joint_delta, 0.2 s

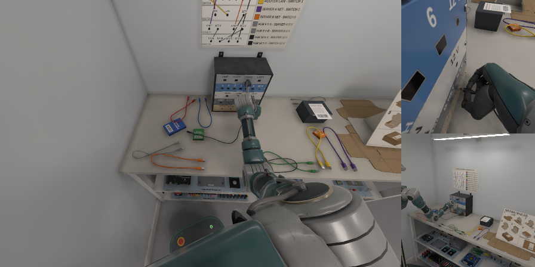R joints 21 18 17 81 -21 -83 107, 556 -504 25, 53 -10 -84, -43 -89 -17, 0, tips 18 36 106, 19 55 108, 6 45 63, -10 43 56, -22 42 51. Torso joints 722. Base. Camera 119 -31 633, 53 -21 -82, -37 -93 0

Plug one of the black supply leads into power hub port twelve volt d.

R505501501493500501501500t503513493i502487492m500500500r500500500l500500499 B500500500
